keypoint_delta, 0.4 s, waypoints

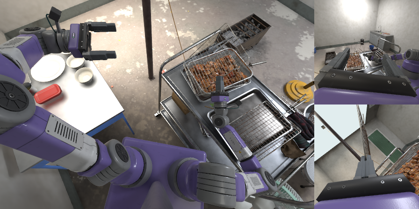R 325 683 447, -2 -38 93, 78 58 25, 4. L -145 373 388, 99 7 9, 8 12 -99, 94. Camera 928, 0 92 40, 100 0 0

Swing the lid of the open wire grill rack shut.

R538531510524531513513552510 L500500500
